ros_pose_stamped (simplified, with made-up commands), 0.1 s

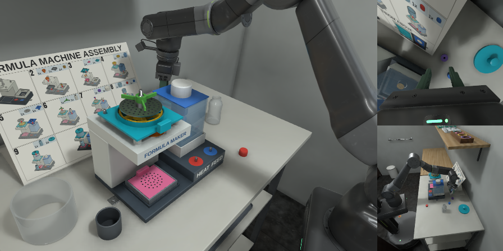R 698 -161 125, 5 3 -100, 39 -92 -1, 44. Base. Camera 286 524 516, 34 -77 -54, -88 -46 9
pose: {position: {x: 0.6981, y: -0.1613, z: 0.1245}, orientation: {x: -0.979, y: -0.200, z: -0.027, w: 0.008}}
gripper: {position: 0.0437}
base: {forward: 0.0000, left: 0.0000, turn_left: 0.000}

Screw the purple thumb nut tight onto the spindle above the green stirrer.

pose: {position: {x: 0.7106, y: -0.1715, z: 0.0775}, orientation: {x: -0.967, y: -0.256, z: -0.001, w: -0.002}}
base: {forward: 0.0000, left: 0.0001, turn_left: 0.000}
